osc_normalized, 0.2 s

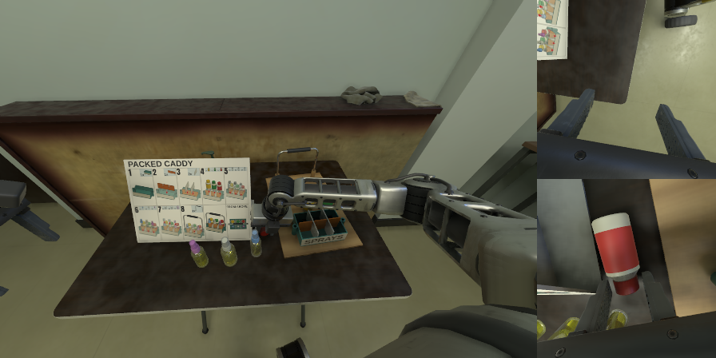R 425 -120 26, 17 16 -97, -20 -96 -19, 38. L 370 301 241, 0 0 -100, -94 33 0, 75. Base. Head -19 41. Camera 120 -27 527, 71 -25 -66, -33 -95 0

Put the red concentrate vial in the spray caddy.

[0.003, -0.001, -0.009, 0.000, 0.000, 0.000, 0.31, 0.000, 0.000, 0.000, 0.000, 0.000, 0.000, -0.37, 0.000, 0.000, 0.000, 0.000, 0.000]
